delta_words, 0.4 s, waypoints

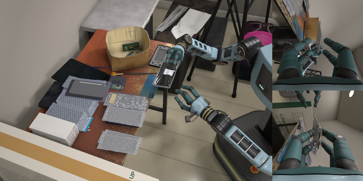R 113 1009 1010, -38 -17 -91, 2 -98 18, 3, tips 19 -7 131, 19 12 133, -19 11 133, -19 -8 131. L 142 1010 832, -66 0 75, 0 -100 0, 30, tips 19 23 131, 19 -23 131, -19 -23 131, -19 23 131. Camera 1127, -4 76 65, 100 5 0

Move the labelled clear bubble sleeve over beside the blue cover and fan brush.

R right 0 close 3t500513494i500476487m500476488r500521489 L right 1 up 8 away 4 tipnear 2 ccw 1 tipright 2 close 1i500499500m500499500r500501500
